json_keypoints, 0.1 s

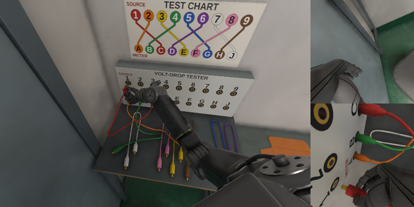R 681 -145 1080, 88 46 11, 5 14 -99, 13, tips 13 27 104, 20 53 105, 4 54 105, -8 36 47, -18 35 43. L 124 223 792, -34 6 -94, -94 4 34, 81, tips 13 10 103, 18 -89 104, 3 -90 105, -11 -90 102, -24 -88 86. Base. Head -26 47. Camera 124 -35 1573, 61 -30 -73, -43 -90 0
{"right": {"points": [575.4, -200.1, 1066.3, 680.1, -147.1, 1096.3, 681.9, -142.5, 1063.6], "thumb": [12.6, 27.4, 103.9], "index": [20.1, 52.6, 104.7], "middle": [4.3, 53.6, 104.9], "ring": [-8.5, 35.7, 46.8], "little": [-18.1, 35.0, 42.6]}, "left": {"points": [164.5, 214.9, 905.0, 76.5, 224.6, 809.7, 170.9, 220.6, 775.2], "thumb": [12.8, 10.4, 103.3], "index": [17.7, -89.2, 104.2], "middle": [3.4, -89.6, 105.3], "ring": [-10.5, -90.1, 102.1], "little": [-23.7, -88.0, 85.7]}, "base": [0.0, 0.0, 0.000], "head": [-0.449, 0.820]}

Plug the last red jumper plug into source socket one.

{"right": {"points": [575.1, -200.6, 1066.4, 680.3, -146.8, 1090.0, 681.3, -143.9, 1070.1], "thumb": [15.8, 50.9, 94.0], "index": [17.1, 40.6, 100.7], "middle": [4.3, 39.6, 98.9], "ring": [-9.0, 35.4, 47.2], "little": [-17.6, 34.2, 43.3]}, "left": {"points": [164.6, 214.8, 905.0, 76.6, 224.7, 809.7, 171.0, 220.7, 775.2]}, "base": [0.1, -0.1, 0.000]}
